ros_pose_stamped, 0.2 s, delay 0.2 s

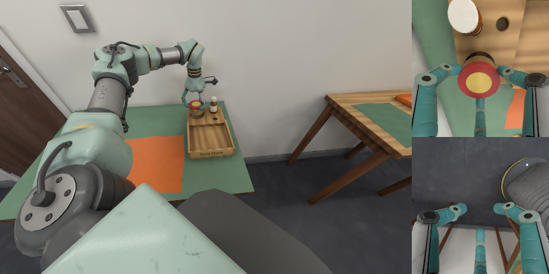R 347 -420 216, 0 0 -100, -33 94 0, 54, tips 0 -35 146, 30 17 147, -30 17 147. L 551 460 92, 0 0 -100, -29 -96 0, 69, tips 0 40 146, 38 -22 146, -38 -22 146. Base. Head 37 47. Camera 88 48 519, 54 41 -73, 60 -80 0
right_pose: {position: {x: 0.3471, y: -0.4200, z: 0.2156}, orientation: {x: -0.166, y: 0.986, z: -0.001, w: 0.000}}
right_gripper: {position: 0.0537}
right_thumb: {thumb_x: 0.0000, thumb_y: -0.0350, thumb_z: 0.1464}
right_index: {index_x: 0.0304, index_y: 0.0172, index_z: 0.1467}
right_middle: {middle_x: -0.0299, middle_y: 0.0173, middle_z: 0.1465}
left_pose: {position: {x: 0.5513, y: 0.4603, z: 0.0920}, orientation: {x: 0.989, y: -0.147, z: 0.000, w: 0.002}}
left_gripper: {position: 0.0690}
left_thumb: {thumb_x: 0.0000, thumb_y: 0.0400, thumb_z: 0.1460}
left_index: {index_x: 0.0380, index_y: -0.0219, index_z: 0.1463}
left_middle: {middle_x: -0.0376, middle_y: -0.0220, middle_z: 0.1461}
base: {forward: 0.0000, left: 0.0000, turn_left: 0.000}
head: {pan: 0.649, tilt: 0.821}

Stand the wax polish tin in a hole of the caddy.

right_pose: {position: {x: 0.3475, y: -0.4199, z: 0.2155}, orientation: {x: -0.166, y: 0.986, z: 0.000, w: 0.000}}
right_gripper: {position: 0.0536}
right_thumb: {thumb_x: 0.0000, thumb_y: -0.0357, thumb_z: 0.1463}
right_index: {index_x: 0.0299, index_y: 0.0174, index_z: 0.1467}
right_middle: {middle_x: -0.0303, middle_y: 0.0167, middle_z: 0.1465}
left_pose: {position: {x: 0.5525, y: 0.4589, z: 0.0923}, orientation: {x: 0.989, y: -0.147, z: 0.000, w: 0.001}}
left_gripper: {position: 0.0541}
left_thumb: {thumb_x: 0.0000, thumb_y: 0.0280, thumb_z: 0.1430}
left_index: {index_x: 0.0190, index_y: -0.0138, index_z: 0.1413}
left_middle: {middle_x: -0.0186, middle_y: -0.0139, middle_z: 0.1421}
base: {forward: 0.0002, left: -0.0001, turn_left: 0.000}
